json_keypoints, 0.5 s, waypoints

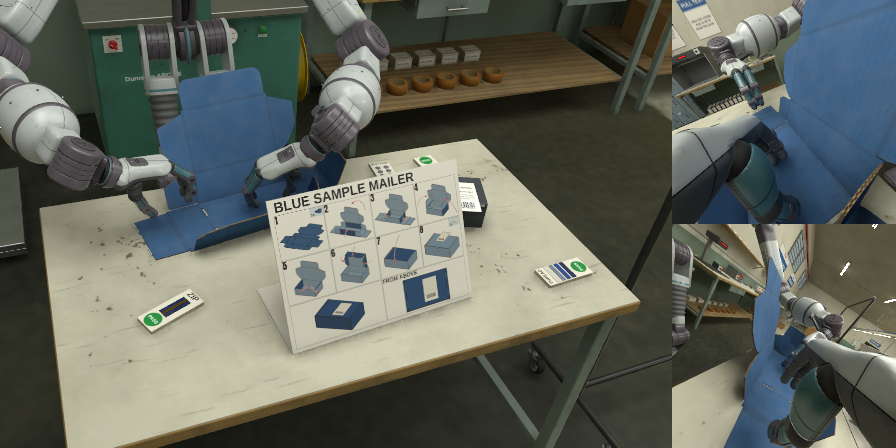R 659 -200 74, -6 34 -94, -17 92 34, 62, tips 21 17 153, 30 99 154, 6 100 155. L 641 47 31, -21 -4 -98, -1 100 -4, 62, tips 21 -17 153, 30 -99 154, 6 -100 155. Base. Camera 1907 -371 1019, -71 33 -62, 37 93 8
{"right": {"points": [665.3, -240.8, 186.6, 665.8, -238.6, 59.8, 651.5, -162.3, 87.9], "thumb": [21.1, 16.6, 153.1], "index": [29.9, 98.9, 154.2], "middle": [5.6, 100.1, 154.6]}, "left": {"points": [666.3, 51.7, 148.6, 640.5, 87.9, 29.8, 641.3, 5.5, 33.1], "thumb": [21.0, -16.6, 153.3], "index": [29.9, -99.2, 154.4], "middle": [5.8, -99.6, 154.7]}, "base": [0.0, 0.0, 0.000]}

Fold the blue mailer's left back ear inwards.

{"right": {"points": [664.7, -240.6, 184.9, 665.0, -238.6, 57.9, 650.6, -161.6, 86.4], "thumb": [21.2, 16.4, 153.1], "index": [29.9, 99.1, 154.2], "middle": [5.7, 100.1, 154.7]}, "left": {"points": [668.4, 48.4, 122.0, 643.0, 84.7, 2.9, 644.0, 1.5, 6.5], "thumb": [20.0, -16.9, 153.1], "index": [29.9, -99.1, 154.4], "middle": [5.8, -99.4, 154.6]}, "base": [0.0, -0.1, 0.000]}
